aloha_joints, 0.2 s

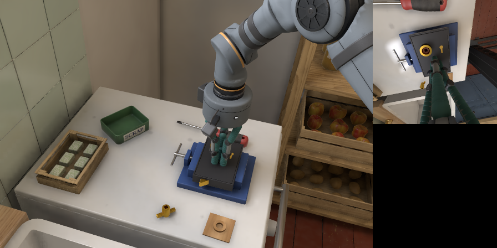R joints 58 -18 52 88 -13 48 6, 470 -400 68, -1 1 -100, -85 -53 0, 8. Torso joints 840. Camera 395 221 714, 19 -73 -66, -96 -28 4
[1.005, -0.319, 0.900, 1.538, -0.219, 0.832, 0.106, 0.06, 0.840]

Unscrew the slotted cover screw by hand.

[1.039, -0.367, 0.905, 1.527, -0.228, 0.838, -0.347, 0.04, 0.840]
